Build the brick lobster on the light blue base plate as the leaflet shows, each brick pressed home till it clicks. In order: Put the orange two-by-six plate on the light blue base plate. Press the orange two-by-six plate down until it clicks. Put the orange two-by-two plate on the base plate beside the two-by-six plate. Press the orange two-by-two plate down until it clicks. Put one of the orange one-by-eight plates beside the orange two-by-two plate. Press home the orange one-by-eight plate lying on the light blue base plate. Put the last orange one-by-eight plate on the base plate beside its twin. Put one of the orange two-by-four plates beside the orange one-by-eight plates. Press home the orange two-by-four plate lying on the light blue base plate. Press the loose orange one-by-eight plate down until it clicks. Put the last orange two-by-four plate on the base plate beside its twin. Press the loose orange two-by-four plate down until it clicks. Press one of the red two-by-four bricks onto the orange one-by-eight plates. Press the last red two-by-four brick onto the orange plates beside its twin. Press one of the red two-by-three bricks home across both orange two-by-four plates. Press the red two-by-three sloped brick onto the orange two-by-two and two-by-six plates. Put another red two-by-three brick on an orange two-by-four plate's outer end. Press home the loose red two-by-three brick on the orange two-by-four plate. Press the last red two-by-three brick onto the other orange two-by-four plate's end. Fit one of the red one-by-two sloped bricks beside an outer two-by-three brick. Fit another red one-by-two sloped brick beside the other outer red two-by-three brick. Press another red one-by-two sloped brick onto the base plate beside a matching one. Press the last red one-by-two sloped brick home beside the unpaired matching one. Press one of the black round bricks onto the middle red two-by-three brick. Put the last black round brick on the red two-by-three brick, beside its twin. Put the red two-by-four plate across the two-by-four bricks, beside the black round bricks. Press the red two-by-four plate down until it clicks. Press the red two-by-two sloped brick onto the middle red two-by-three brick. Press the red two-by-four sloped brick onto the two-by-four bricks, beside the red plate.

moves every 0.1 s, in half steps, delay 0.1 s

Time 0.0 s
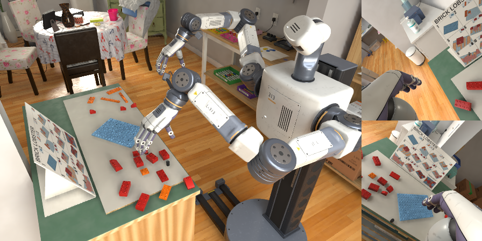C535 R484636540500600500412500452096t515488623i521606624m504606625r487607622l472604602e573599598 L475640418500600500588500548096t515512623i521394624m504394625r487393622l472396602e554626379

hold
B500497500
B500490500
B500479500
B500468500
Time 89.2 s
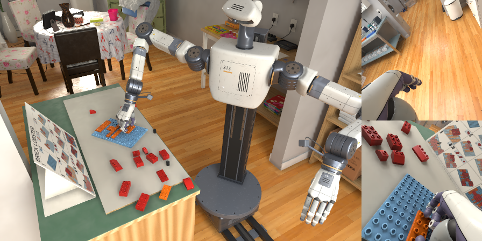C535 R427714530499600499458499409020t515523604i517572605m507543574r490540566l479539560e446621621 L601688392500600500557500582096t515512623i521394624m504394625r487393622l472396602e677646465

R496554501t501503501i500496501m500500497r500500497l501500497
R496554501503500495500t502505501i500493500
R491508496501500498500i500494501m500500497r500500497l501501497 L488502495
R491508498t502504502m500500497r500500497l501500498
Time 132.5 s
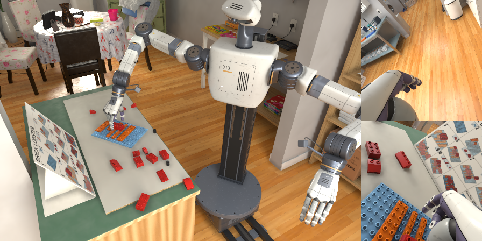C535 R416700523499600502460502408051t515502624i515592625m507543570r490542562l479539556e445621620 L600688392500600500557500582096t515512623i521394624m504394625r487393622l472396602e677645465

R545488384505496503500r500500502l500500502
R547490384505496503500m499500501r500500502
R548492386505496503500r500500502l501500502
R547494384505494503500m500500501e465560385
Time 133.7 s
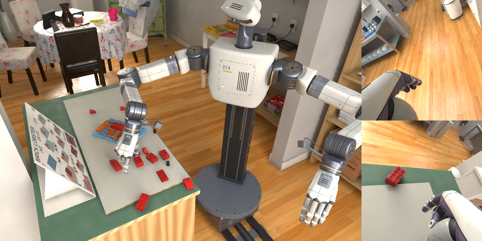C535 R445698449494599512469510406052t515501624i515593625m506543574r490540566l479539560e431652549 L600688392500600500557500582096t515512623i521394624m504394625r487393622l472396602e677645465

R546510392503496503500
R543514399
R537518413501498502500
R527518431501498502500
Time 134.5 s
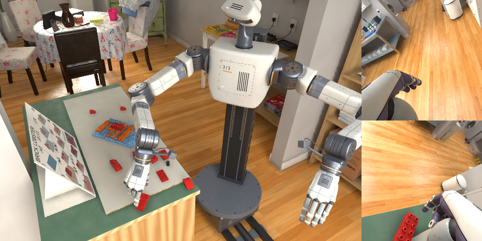C535 R458704417492598516471513405052t515501624i515593625m506543574r490540566l479539560e450655515 L600689391500600500557500582096t515512623i521394624m504394625r487393622l472396602e677645465

R498500501
hold
R500502500
R500512500
R498524501
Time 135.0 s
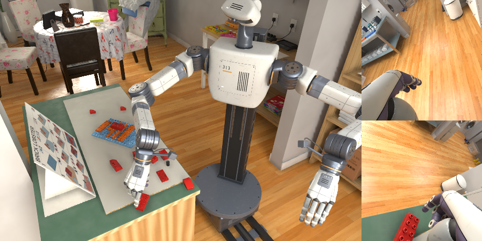C535 R457704417492599515471512405052t515501624i515593625m506543574r490540566l479539560e450655515 L600688392500600500557500582096t515512623i521394624m504394625r487393622l472396602e677645465

R498534499498500501500
R499538498
R502532499e502508501
R500522500
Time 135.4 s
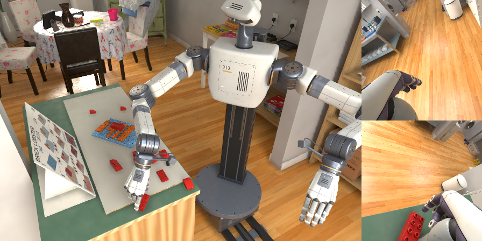C535 R457711417492599514471511405052t515501624i515593625m506543574r490540566l479539560e451658515 L600688392500600500557500582096t515512623i521394624m504394625r487393622l472396602e677645465

R498510501
hold
R500500500
hold
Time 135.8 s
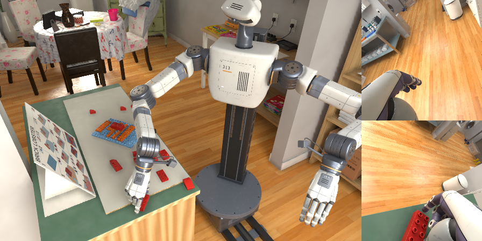C535 R457714417492599514471511405052t515501624i515593625m506543574r490540566l479539560e451659515 L600688392500600500557500582096t515512623i521394624m504394625r487393622l472396602e677645465

Rt500506500i500495500
hold
Rt500505500i500495500
Rt500505500i500495500
Rt500505500i500495500
Rt500505500i500495500
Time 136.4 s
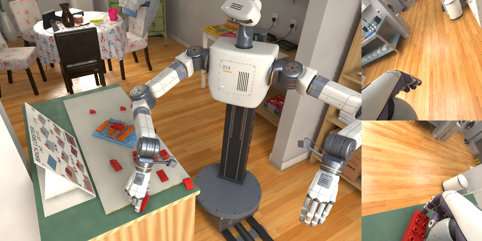C535 R457714417492599514471511405041t515508624i515585625m506543574r490540566l479539560e451659515 L600688392500600500557500582096t515512623i521394624m504394625r487393622l472396602e677645465

Rt500502500
Rt500510500i501489500m500500498r500500498l500500498
Rt501517499i502483499m500500497r500500497l500500497
Rt501520498i502481498m500500497
R500498500t501521498m500500497r500500497l501500497
R500482500i501481498m500500497r500500497
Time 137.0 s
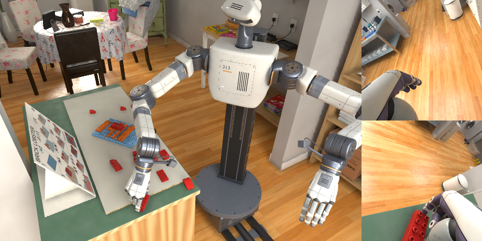C535 R457714417492599514471511405038t515510624i515583625m506543571r490540563l479539557e451659515 L600688392500600500557500582096t515512623i521394624m504394625r487393622l472396602e677645465

R500464500t502520498m500500497r500500497l501501498
R500460500m500500497r500500497l500500498
R500468500
R500482500m500500497r499501497l500500498
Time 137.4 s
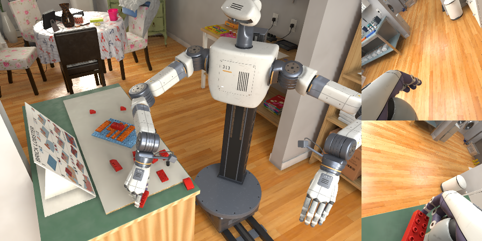C535 R457707417492599514471511405038t515510625i515583625m506543567r491540559l479539554e450657515 L600688392500600500557500582096t515512623i521394624m504394625r487393622l472396602e677645465

hold
hold
R493488514500494500500m500501498r500501499l500501499
R484476533499486498500
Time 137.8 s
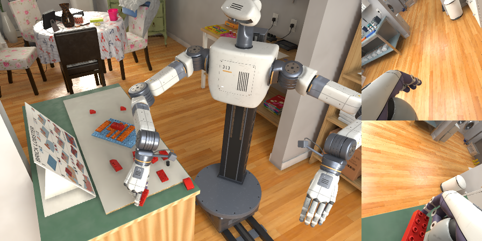C535 R457705417492599514472511405038t515510625i515583625m506544565r490541557l479540552e450656515 L600689391500600500557500582096t515512623i521394624m504394625r487393622l472396602e677645465

R468472565498472499500
R457476592495462497500m500501499r500502499l500501499
R447480612495454495500e428488625
R446484616497450495500
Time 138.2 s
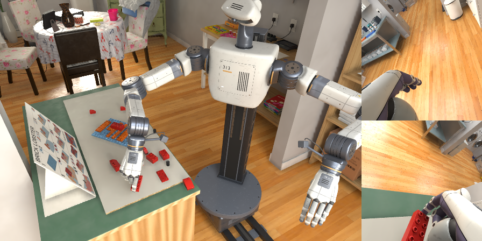C535 R450700433490599510494509401039t515510625i515583625m506545563r490542556l478541551e440655529 L600689391500600500557500582096t515512623i521394624m504394625r487393622l472396602e677645465

R446490614498450494500
R446494614498452494500
R446494614498452492500
R444496616498450492500
